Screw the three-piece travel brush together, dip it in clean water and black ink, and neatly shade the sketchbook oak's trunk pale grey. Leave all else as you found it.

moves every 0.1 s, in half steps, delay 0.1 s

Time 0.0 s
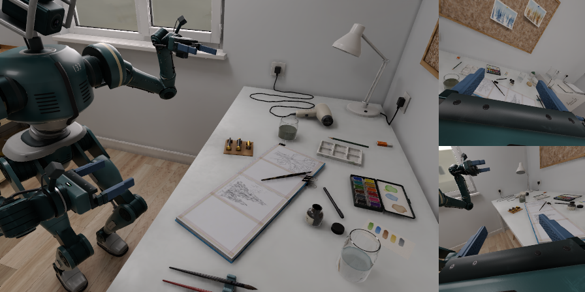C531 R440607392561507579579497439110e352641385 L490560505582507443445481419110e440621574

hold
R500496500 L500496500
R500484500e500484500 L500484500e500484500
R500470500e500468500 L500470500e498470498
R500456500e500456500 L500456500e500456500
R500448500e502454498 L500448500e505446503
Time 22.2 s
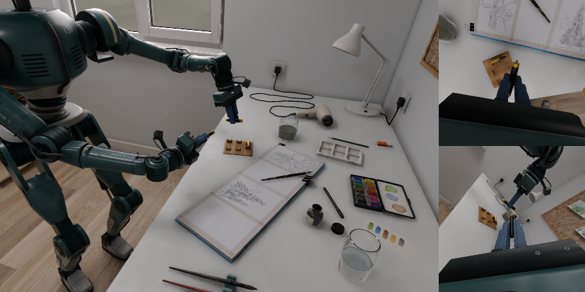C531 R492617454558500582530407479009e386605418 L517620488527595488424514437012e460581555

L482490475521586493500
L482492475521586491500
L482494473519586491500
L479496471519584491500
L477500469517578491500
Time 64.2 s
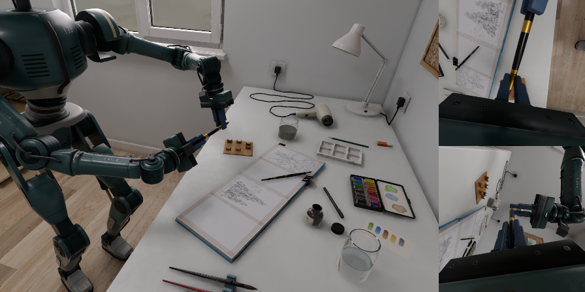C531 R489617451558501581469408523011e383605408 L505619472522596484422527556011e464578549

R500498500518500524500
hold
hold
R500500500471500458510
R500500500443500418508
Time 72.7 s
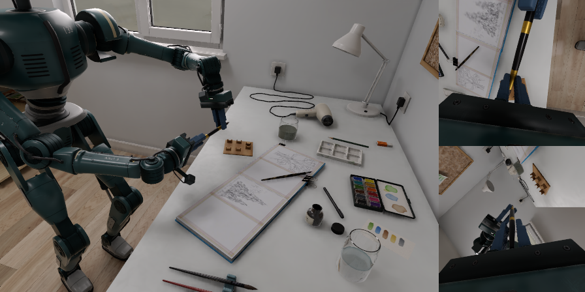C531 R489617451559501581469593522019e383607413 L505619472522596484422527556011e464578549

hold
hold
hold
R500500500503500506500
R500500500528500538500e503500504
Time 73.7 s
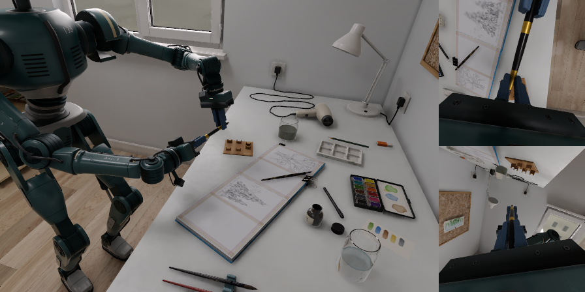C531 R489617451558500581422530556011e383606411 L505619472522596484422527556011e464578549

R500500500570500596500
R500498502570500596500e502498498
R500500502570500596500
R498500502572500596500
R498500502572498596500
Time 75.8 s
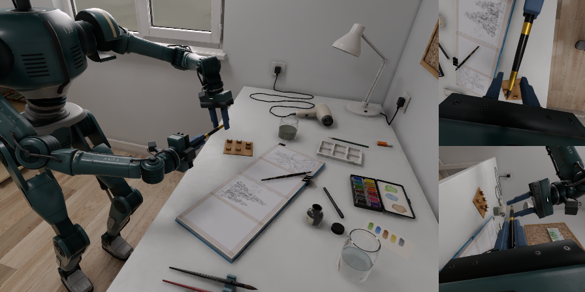C531 R489617451558500581487401509011e383605408 L505618472522596484422527556036e464578549

R499498496498500500500 L495474507496488501500
R499496492 L496468511494478503500
R494492477491500497500 L496466513491462506500e499498506
R489488455485500494500 L496466515487446506500e497502507
R483478430478502491500 L495474517485432506500
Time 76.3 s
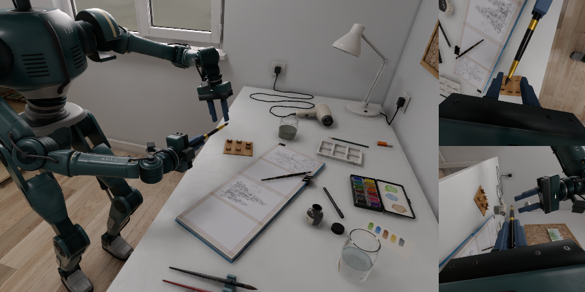C531 R488616446558505581486402516011e382604404 L504610475524596484409528532036e463577551

R478470410472502490500e472488436 L495478519483426509500
R473464391464500489500e468478424 L495484521481424509500
R469460379460500488500e467466418 L493486519481422509500
R464458376457498486500e465456418 L489490520479422509500
R460458377455496487500e466452426 L487490520479422507500
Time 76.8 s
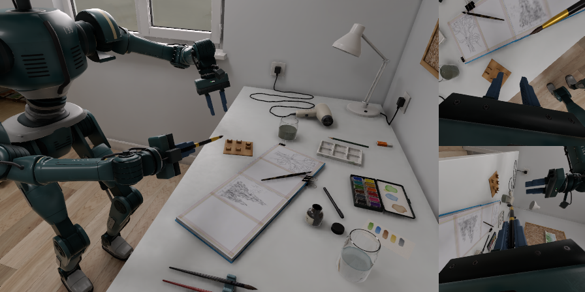C531 R481606418560524576476414546011e373597384 L502606480527595485410520462036e462578554

R456458377454494489500e467450434 L485496523479422507500
R452458376454494489500 L483498523479424507500
R448458377454492489500 L481500523477424508500
R445460381452488489500 L479502523477424508500
R441460384450486492500 L477506524477424508500
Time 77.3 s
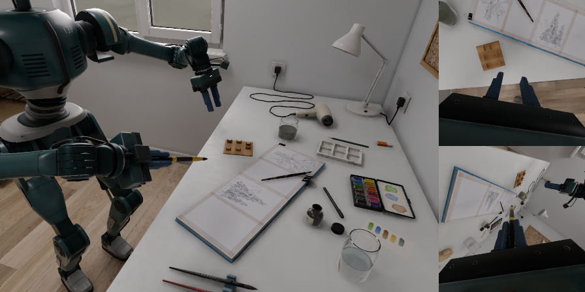C531 R468595385559548565464444575011e364583368 L498605486531594486455502411036e458580560

R435462383450484494500 L475510524475424506500
R429462384450482494500 L471512525475424506500
R425464386451480496500 L469512523475424506500
R420466389449478498500 L473514522477432506500
R414468392449476500500 L477514520481444505500
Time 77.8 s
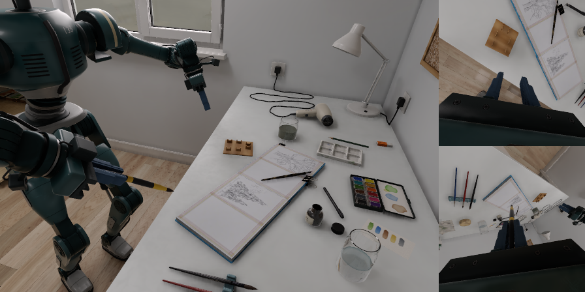C531 R449586355552571547448483584011e355569359 L491608492535593487520479404036e452582567

R409470397449474500500 L482510513486460504500
R405472400450472502500 L489506508492476503500
R402476402450470506500 L494502503496488503500
R396478407453468507500
R393482412455466509500 L500500500500500500500
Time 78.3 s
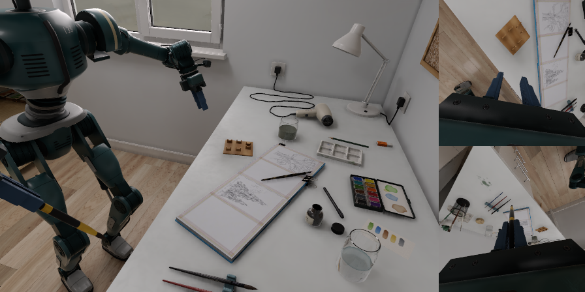C531 R424579329541588523427516567011e343558354 L488610494535593488541473413036e451583569

R389486414455466513500
R386488419458466515500
R383490425460466516500
R377494428460466516500
R376498430463466520500
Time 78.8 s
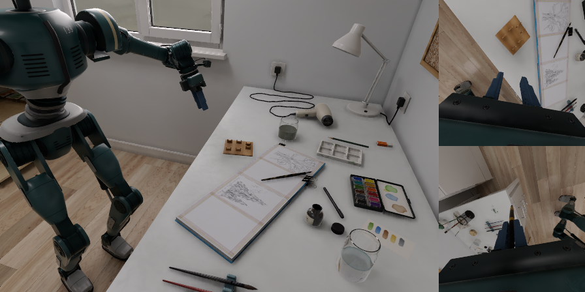C531 R394576308526597499409525533011e327553353 L488610494535593488540473412036e451583570

R372500435465466522500
R373502439467466523500
R374504443469468523500
R380504448473472522500
R400506457479476520500
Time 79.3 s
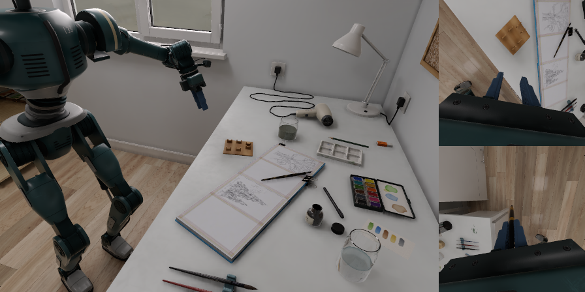C531 R361576292510597476401510499011e308552356 L488610494535593488540473412036e451583570

R420506468482480517500
R446504480488488512500
R468500489493494507500
R487500494
hold
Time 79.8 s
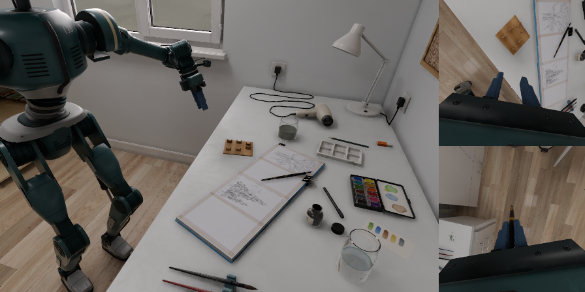C531 R348577287504595468401500488011e301552359 L488610494535593488540473412036e451583569

hold
hold
B501500502
B504500509
B508500519
B512501529
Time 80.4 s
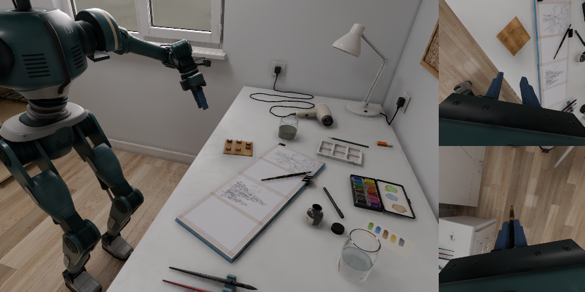C531 R354577286505595468401500486011e306552356 L489610497536593489542473413036e450583571

B516501539
B519502548
B523502556
B526502563
B528502569
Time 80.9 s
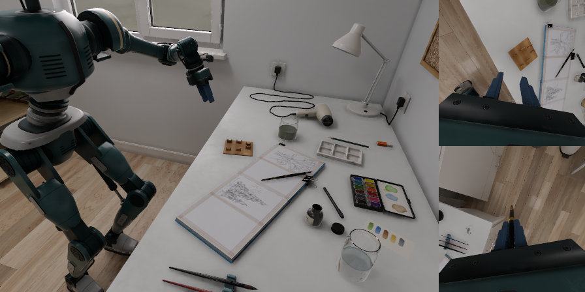C531 R399577285510595469405500468011e339552346 L494610516537593496557473422036e442583583

B530503575
B532504579
B534504582
B534503583
B534503584
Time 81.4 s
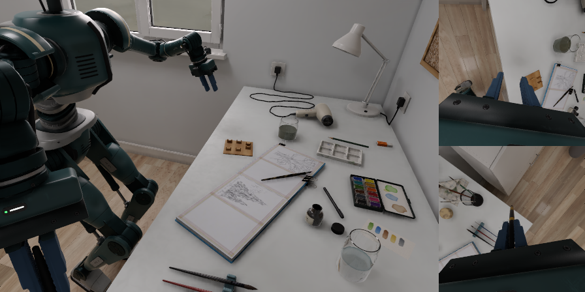C531 R470577300519595474418500443011e395552341 L495610549537593506577473442036e426583598

B533504583
R499498502498498499500 B533504581
B532503577
B530503573
B527503567
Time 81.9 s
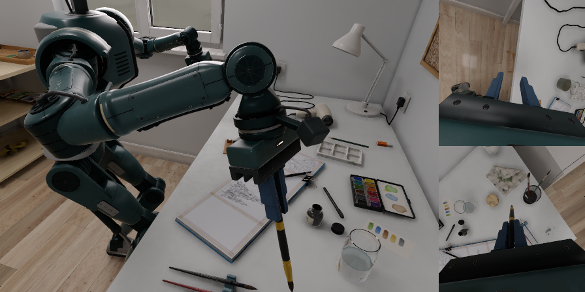C531 R534577335526595480439500421011e450552353 L486610580534593517590473466036e406583607

B524502560
B521501553
B518501544
B514501535
B510501525
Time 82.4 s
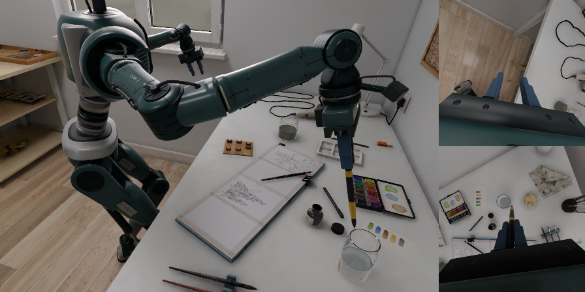C531 R568577366529595485454500411011e482552368 L476610598530593522595473483036e392583610

B506500515
hold
hold
hold
hold
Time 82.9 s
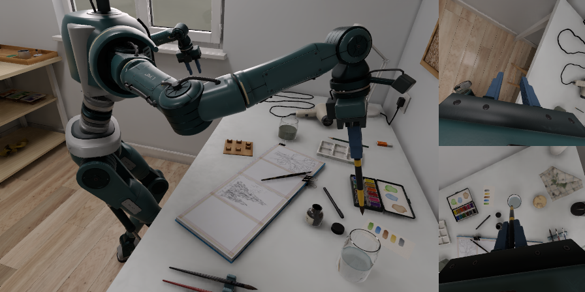C531 R572577370530594486456500410011e486552370 L474610601529593523595473486036e391583611

hold
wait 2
E497500
E481502
E455505
E422508
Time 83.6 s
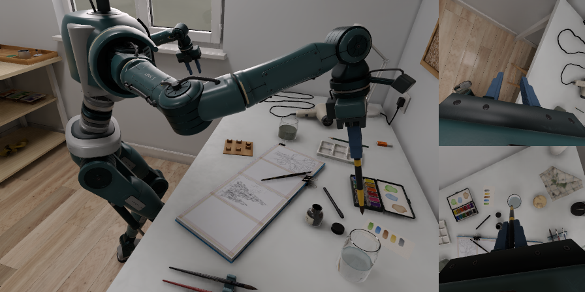C531 R572577370530594486456500410011e486552370 L474610601529593523595473486036e391583611

E391511
E365514
E348516
E340516
E343516
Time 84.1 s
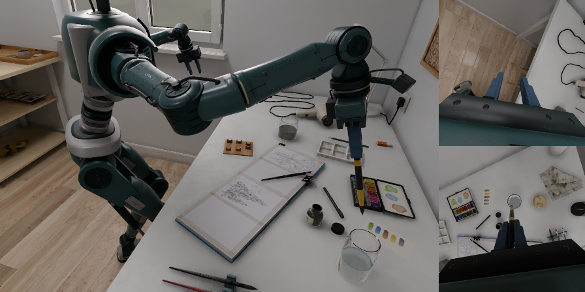C531 R572577370530594486456500410011e486552370 L474610601529593523595473486036e391583611

E356515
E379513
E409509
E444505
hold
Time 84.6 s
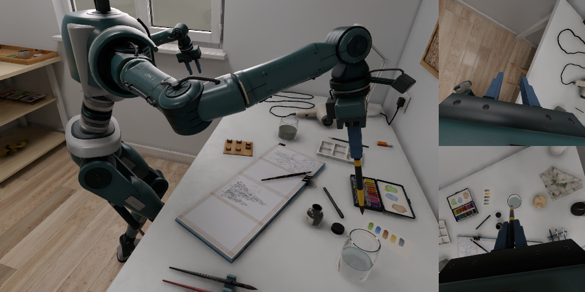C531 R572577370530594486456500410011e486552370 L474610601529593523595473486036e391583611

hold
hold
hold
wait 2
R498540489
R496578479
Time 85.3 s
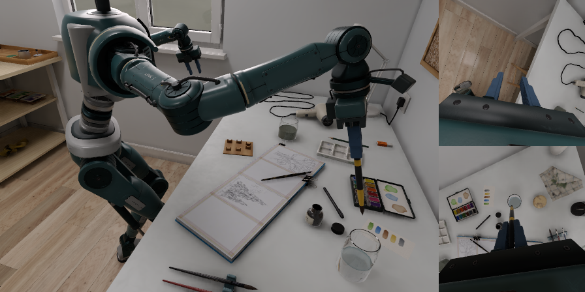C531 R572578370530594486456500410011e485552370 L474610601529593523595473486036e391583611

R501582478
R511562488
R517556494
R519560493
R520562490
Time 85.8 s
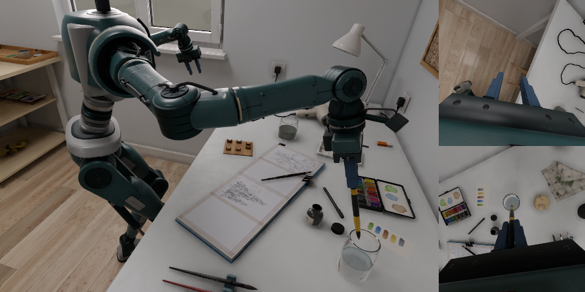C531 R574597366529594486456500410011e484555369 L474610601529593523595473486036e391583611

R519560488
R520560490
R518558491
R513544494
R508526497
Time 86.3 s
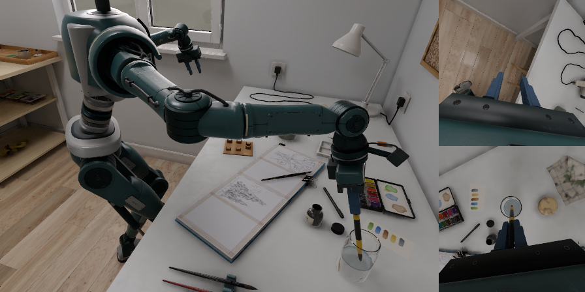C531 R579612364529595486456500410011e488558372 L474610601529593523595473486036e391583611

R503510498
R500500500
R495482503
R490462506
R484444508
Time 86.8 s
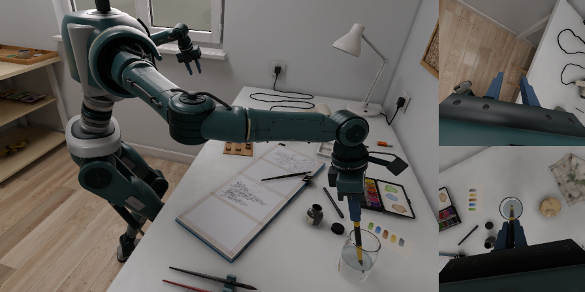C531 R579612364530594485456500410011e487558371 L474610601529593523595473486036e391583611

R479436508
R478430509
R478430509
R477430512
R479434511
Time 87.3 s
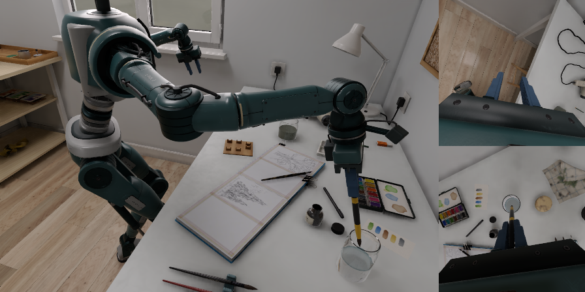C531 R573595366530594485456500410011e483554368 L474610601529593523595473486036e391583611

R486450511
R494466513501498502500
R495466527500494504500
R490460544500490504500
R483466567500488504500
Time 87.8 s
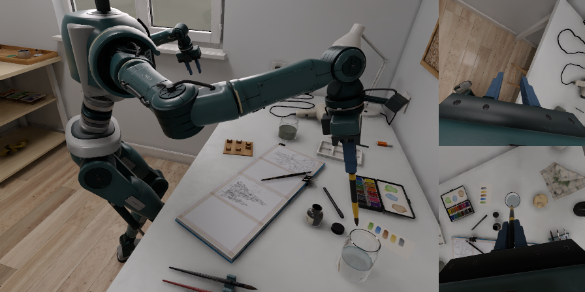C531 R570583371528595487459500409011e484553369 L474610601529593523595473486036e391583611

R480480581503488505500
R479506591503488505500
R479530591501488506500
R480552581501488506500
R484564569503488505500
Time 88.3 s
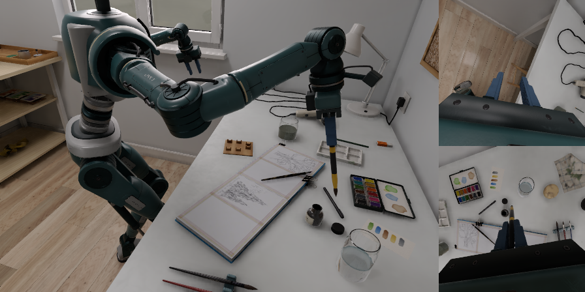C531 R565583393526596491469499405011e485554370 L474610601529593523595473486036e391583611

R489562550502492503500
R493552535502494503500
R496536519
R497520511
R499506503502498499500
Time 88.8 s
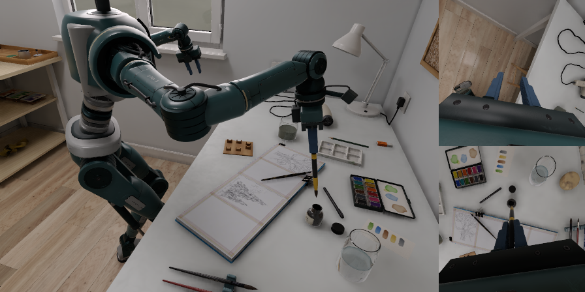C531 R562597403523597494475500403011e485556370 L474610601529593523595473486036e391583611

hold
hold
hold
hold
R506520499
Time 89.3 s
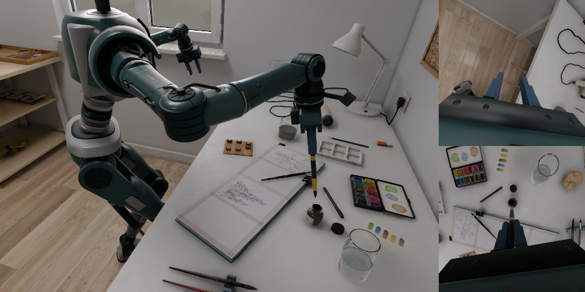C531 R563597403524597494476500403011e485556370 L474610601529593523595473486036e391583611

R512540497
R514550496e507504503
R512546497e507498503
R511540498e505502504
R510538496
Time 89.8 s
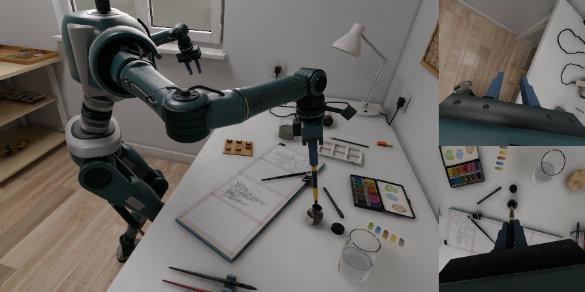C531 R565607403523597494475500403011e486557371 L474610601529593523595473486036e391583611

R508532497
R506524499
hold
hold
R496486500
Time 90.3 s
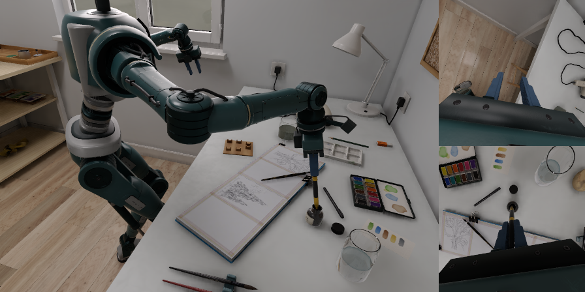C531 R567613402524597494476500403011e487558371 L474610601529593523595473486036e391583611

R492470503
R489456502
R488450503
R488452503
R489456502
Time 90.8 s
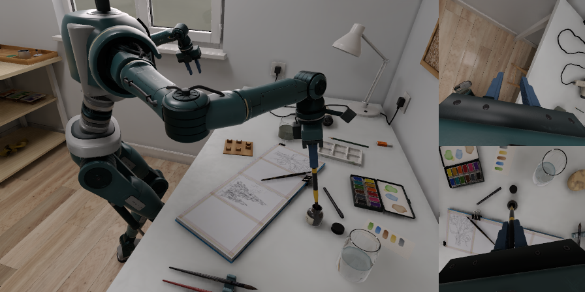C531 R565604403524597494476500403011e485556370 L474610601529593523595473486036e391583611

R495464496498502501500
R501468490500504500500
R506458472499506498500
R511446453499510498500
R517438428499512498500
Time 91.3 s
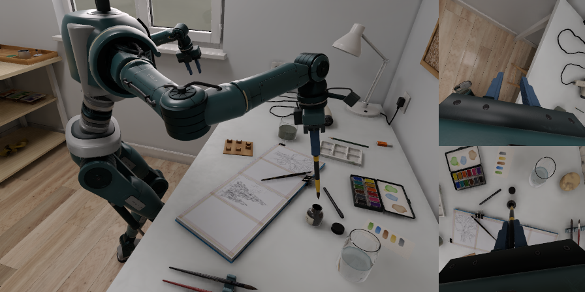C531 R564593399524597493472500404011e485554370 L474610601529593523595473486036e391583611

R520444412498514497500
R523460401498516497500
R523478401498516497500
R521494413498514497500
R517502433498512497500
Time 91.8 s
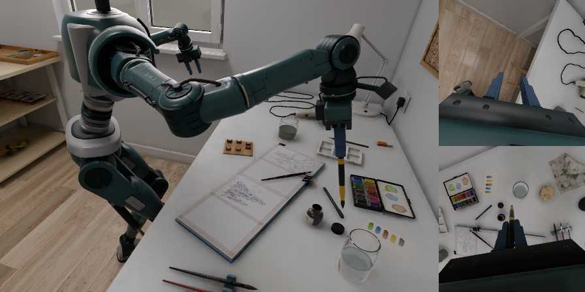C531 R570583375525596489460500408011e486553370 L474610601529593523595473486036e391583611

R511504458498508497500
R505504478498506497500
hold
R501502497
hold
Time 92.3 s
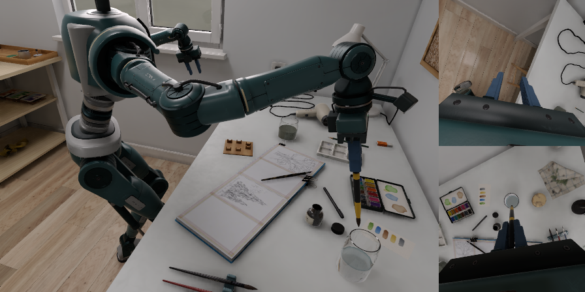C531 R572584367526596487455500411011e486553370 L474610601529593523595473486036e391583611

hold
hold
R511534495
R520568490
R522580486
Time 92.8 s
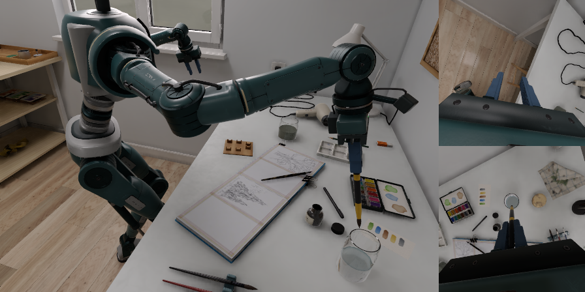C531 R573588367526596486455500411011e486554371 L474610601529593523595473486036e391583611

R520570490
R518564491
R518564491500500500500
R518566491
R518562491
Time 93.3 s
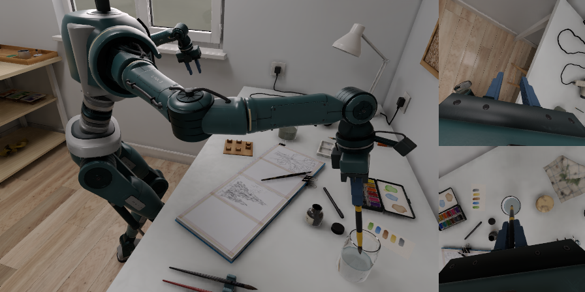C531 R578607364526596487455500411011e490559373 L474610601529593523595473486036e391583611

R512546493
R508528497
R505510508
R506502517
R500498512
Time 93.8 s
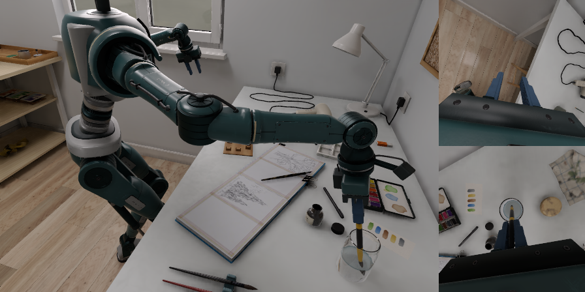C531 R581615364526596487455500411011e492561375 L474610601529593523595473486036e391583611

R492500498
R485500483
R486500478
R496498482
R503498489
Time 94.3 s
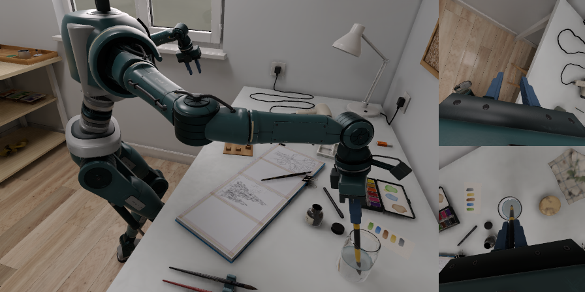C531 R579615362526596486455500411011e490560374 L474610601529593523595473486036e391583611

R510500505
R513500518
R510500524
R504500518
R496500505
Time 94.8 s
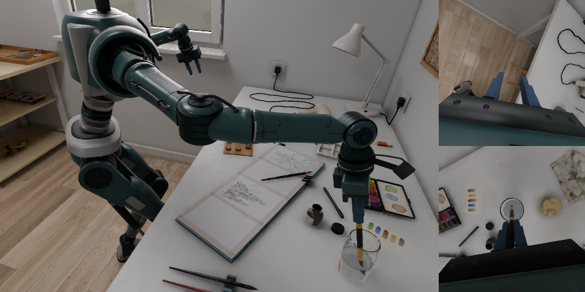C531 R581615364526596487455500411011e492561375 L474610601529593523595473486036e391583611

R489500493
R486500481
R488500477
R497498483
R507500496
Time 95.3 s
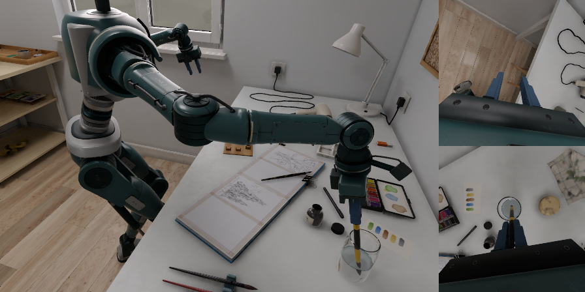C531 R579615361526596487455500411011e489560373 L474610601529593523595473486036e391583611

R515500512
R514500522e514498510
R508498521e508492505
R502498515e500496500
R493500500
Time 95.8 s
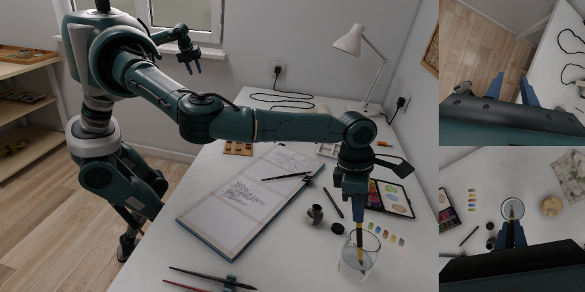C531 R581615364526596486455500411011e492560375 L474610601529593523595473486036e391583611

R486500490
R488500489
hold
hold
hold
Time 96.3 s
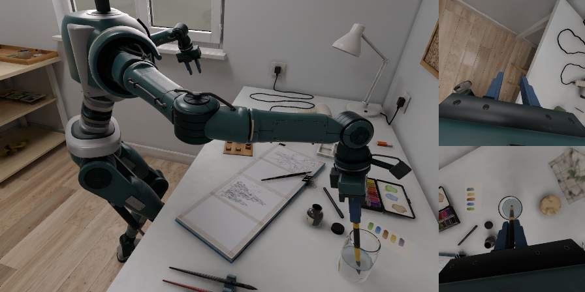C531 R579615363526596487455500411011e490559374 L474610601529593523595473486036e391583611

hold
R502482499
R500462500
R490444504
R484432508
